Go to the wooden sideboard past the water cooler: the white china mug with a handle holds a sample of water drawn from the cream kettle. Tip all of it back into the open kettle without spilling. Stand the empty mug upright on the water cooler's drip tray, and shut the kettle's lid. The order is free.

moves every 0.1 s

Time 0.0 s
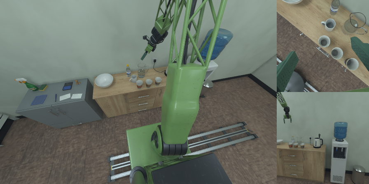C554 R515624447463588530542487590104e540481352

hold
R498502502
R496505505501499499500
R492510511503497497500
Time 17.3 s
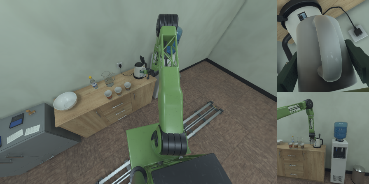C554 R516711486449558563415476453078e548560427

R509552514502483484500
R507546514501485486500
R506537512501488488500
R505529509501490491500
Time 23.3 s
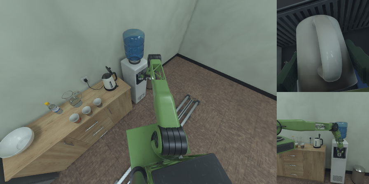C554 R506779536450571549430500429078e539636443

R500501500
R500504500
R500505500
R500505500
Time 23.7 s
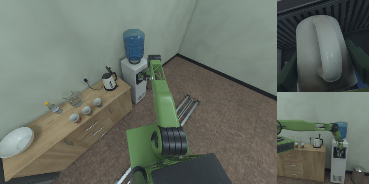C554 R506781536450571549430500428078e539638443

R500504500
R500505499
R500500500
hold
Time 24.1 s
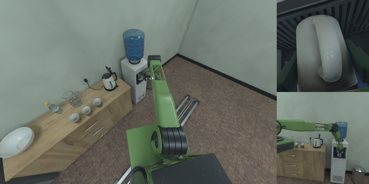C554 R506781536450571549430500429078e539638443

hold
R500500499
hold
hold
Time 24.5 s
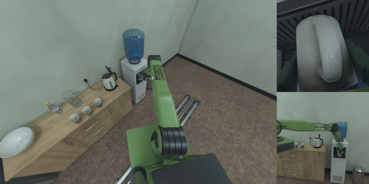C554 R506781536450571550430500429078e539638443

R500500500500500500521
hold
hold
hold
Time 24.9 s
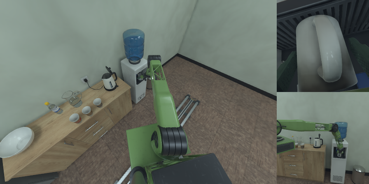C554 R506781536450571550430500429099e539638443

R500500499
R503499496
R508499492
R515497486
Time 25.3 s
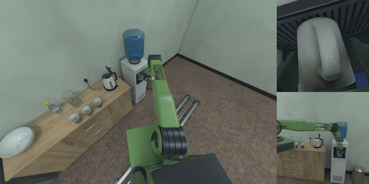C554 R508781534450571550430501429099e540637443

R522497479
R527496473
R529494469500500500496
R526488466499499500500
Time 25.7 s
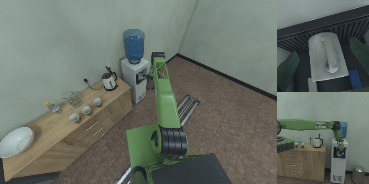C554 R519779523450571550430501429095e549629443

R518481465499497500489
R501469466499496500500
R485459466499494500485
R475452467499493499500
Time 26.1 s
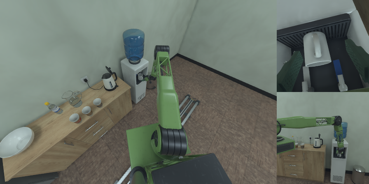C554 R521766508448571547434500425077e552612441

R473451467499493499485
R472450468499493500500
R471450469499493500485
R468450470499492499500
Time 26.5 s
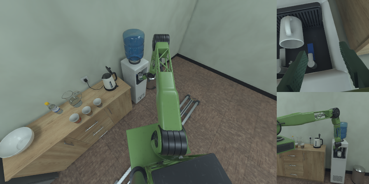C554 R509745495444572541441500419055e544588437

R464451472499492499485
R460452475499492500500
R458454478499492500487
R455456482499492499500
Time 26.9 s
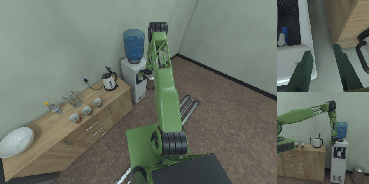C554 R493724484441573534450500413033e533567430

R452457485499493499489
R450460488499493499500
R448462491499493499491
R446465493499493499500
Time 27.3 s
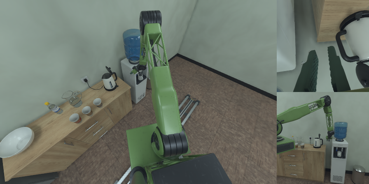C554 R472707478439575527460500409015e517551421

R445466495499493499493
R446466496499493499500
R446468496500493499492
R449472497500494499500
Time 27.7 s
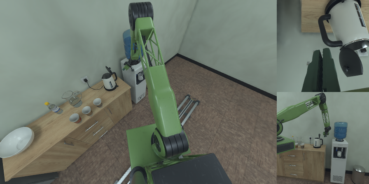C554 R451694476438576521468500405004e502542412

R453478499500495499500
R459486501500497500500
R463493501500498500500
R466499502
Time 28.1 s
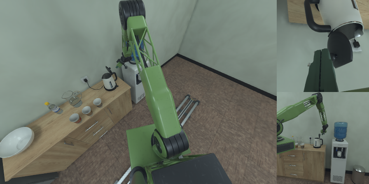C554 R430686476438577517474500403000e491540407

R469502504
R477503503
R486503502
R494501501
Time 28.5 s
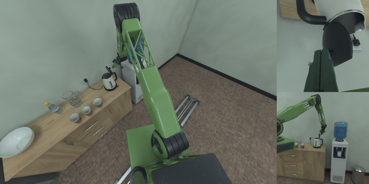C554 R420687477438577516475500403000e485543406

hold
hold
R500500500
hold
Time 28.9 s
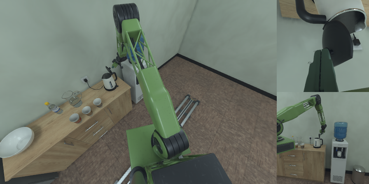C554 R419687477438577517475500403000e484543406

hold
hold
R501501500
hold
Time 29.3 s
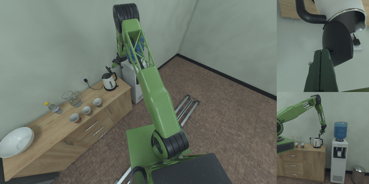C554 R419687477438577517475500403000e484543406

hold
hold
R497500498
R494500495
